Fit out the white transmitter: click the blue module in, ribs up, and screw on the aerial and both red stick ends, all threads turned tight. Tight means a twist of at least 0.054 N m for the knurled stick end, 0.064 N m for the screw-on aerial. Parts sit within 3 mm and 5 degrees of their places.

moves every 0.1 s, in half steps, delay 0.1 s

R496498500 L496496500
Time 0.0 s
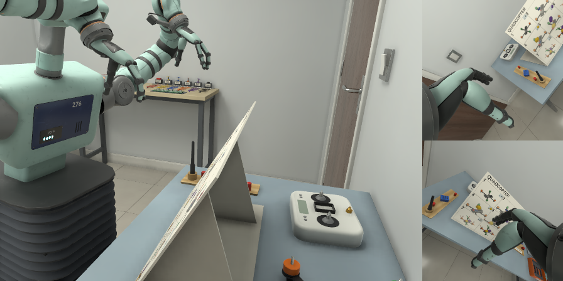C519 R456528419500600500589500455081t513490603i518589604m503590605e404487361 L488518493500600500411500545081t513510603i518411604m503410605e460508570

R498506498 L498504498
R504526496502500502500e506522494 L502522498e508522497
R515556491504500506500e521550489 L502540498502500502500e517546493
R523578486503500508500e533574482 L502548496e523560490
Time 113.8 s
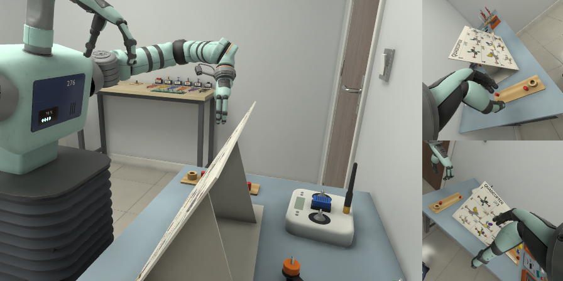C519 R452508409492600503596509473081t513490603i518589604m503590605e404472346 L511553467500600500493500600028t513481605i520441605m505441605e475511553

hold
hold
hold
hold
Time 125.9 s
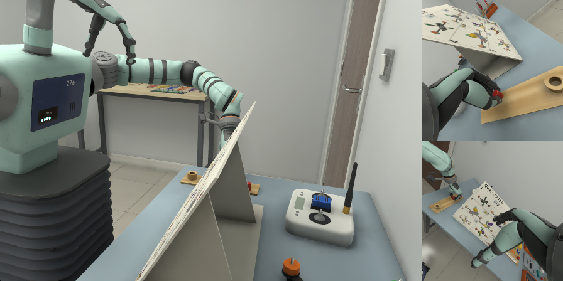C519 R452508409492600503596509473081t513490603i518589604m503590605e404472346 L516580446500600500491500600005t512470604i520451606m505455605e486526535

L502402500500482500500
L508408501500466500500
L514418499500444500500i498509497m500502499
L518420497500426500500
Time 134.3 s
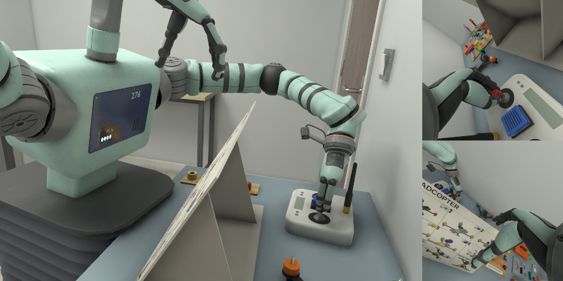C519 R495508367492600504590509457081t513490603i518589604m503590605e436472314 L565580394498600499546502589004t513469604i520450606m506455605e550527480

L498502502500532500500
hold
hold
hold
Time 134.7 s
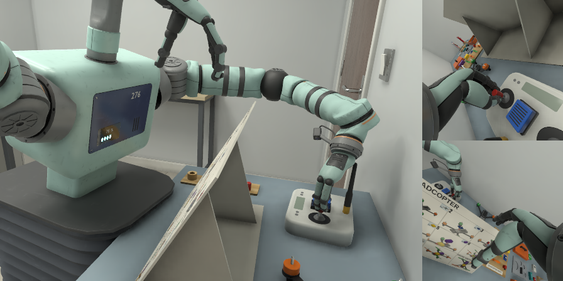C519 R495508367492600504590509457081t513490603i518589604m503590605e436472314 L565579394497600499558503581004t513470604i520450606m506455605e550528477

L498498502500500500500
hold
hold
L498498502
L498496502
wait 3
L498498502t502492497i498510496
L498500502500498500500t501496499i499505499m500501500
L498504504502496498500t501500500i500499500m500499500
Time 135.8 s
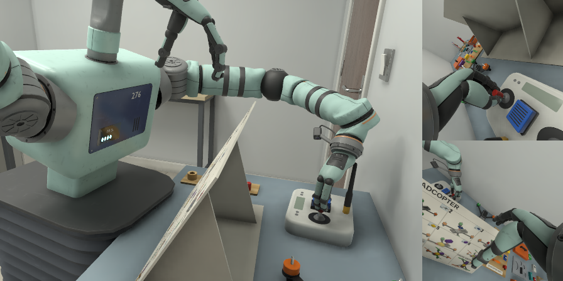C519 R495508367492600504590509457081t513490603i518589604m503590605e436472314 L565579394497600499558503582005t513470604i520450606m506455605e550528477

L498504504502492498500t500501500
L498502502500486500500t500502500i500498500m500498500
L498498502502472498500t500502500i500498500m500497500
L496494502506454496500t500503500i500497500m500496500
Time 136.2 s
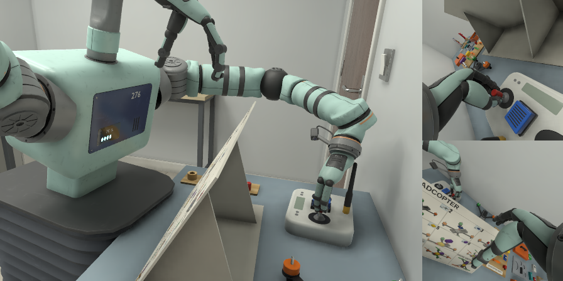C519 R495508367492600504590509457081t513490603i518589604m503590605e436472314 L565580394498600500550501587008t513472604i520448606m506454605e550527480

L496492500510430497500t500508500i500493499m500487500
L494492498514412497500t500506500i500495499
L494492498516404499500m500493500e493420487
L496494496516400501500m500499500
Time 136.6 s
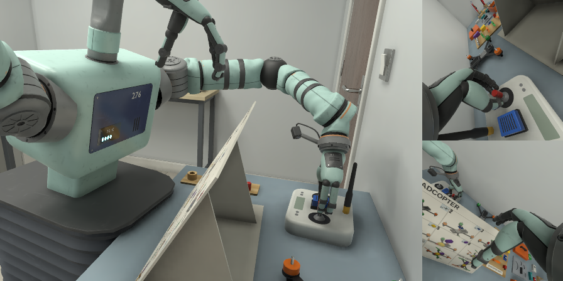C519 R495508368492600504590509457081t513490603i518589604m503590605e436472314 L565580395498600509496491600023t512478604i520442605m506442605e549513482

L500494498514400503500
L502496498514400507500i500501500
L504496500511400511500
L502498502509400511500t500497500i500502500m500503500
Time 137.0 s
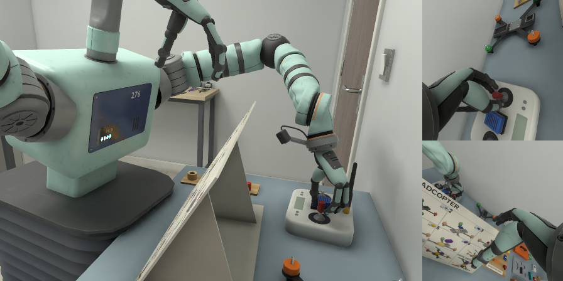C519 R495508367492600504590509457081t513490603i518589604m503590605e436472314 L565579394482598513424478561024t512479604i520442605m506442605e547502472

L502496502509400513500t500495500i500505500m500505500e484466435
L502496504507402515500m500505500
L500496504503420512500t500496500i500505500m500505500
L498498502501444508500t500501500i500505500m500505500
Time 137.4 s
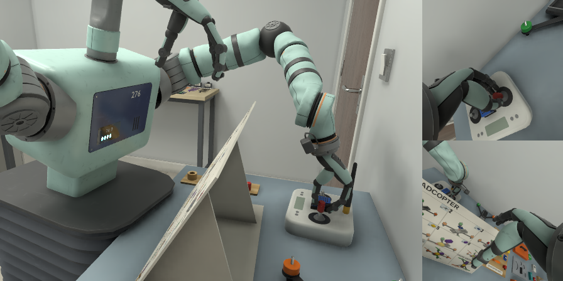C519 R494508367492600504590509457081t513490603i518589604m503590605e436472314 L565579394468595499405468498015t512475604i520447605m506448605e543496461

L500498502500470504500i500505500m500505500
L500498502i500505500m500505500
Li500505500m499500500
Li500506500m500499500
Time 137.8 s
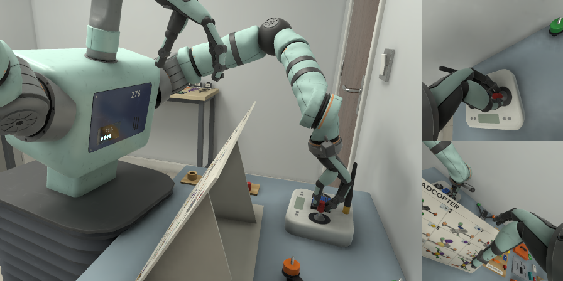C519 R495508367492600504590509457081t513490603i518589604m503590605e436472314 L565579394466594495407466485012t512476604i520452606m506452606e543495459

L496496502500500500500t501498500i499503500m500502499
Lt501493499i499503499m500505499
L496498500500514500500t501492498i498503498m500506498
L496498500500540500500t501492498i499504498
